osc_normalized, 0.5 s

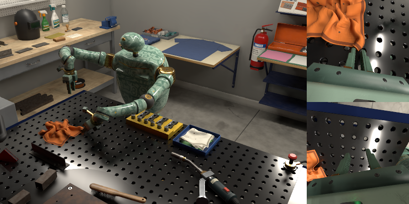R 518 -246 116, 0 0 -100, -94 -33 0, 44. L 705 52 21, 0 -69 -72, -100 0 0, 15. Base. Camera 1786 1235 1026, -74 -49 -47, -56 83 1

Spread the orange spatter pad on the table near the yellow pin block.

[0.000, 0.000, 0.000, 0.000, 0.000, 0.000, 0.20, 0.024, 0.003, 0.006, 0.000, 0.000, 0.000, 0.42, 0.000, 0.000, 0.000]
